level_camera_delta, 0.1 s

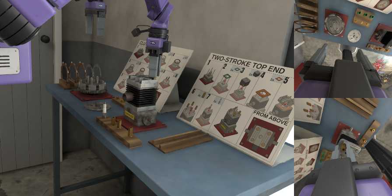R 40 176 933, 0 100 1, -33 1 -94, 22. L -220 67 1184, 0 100 0, 61 0 -79, 94. Base. Camera 371, 2 28 96, 100 -8 0

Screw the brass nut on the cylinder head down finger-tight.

R500500500500429499500 L501500499 B500500500
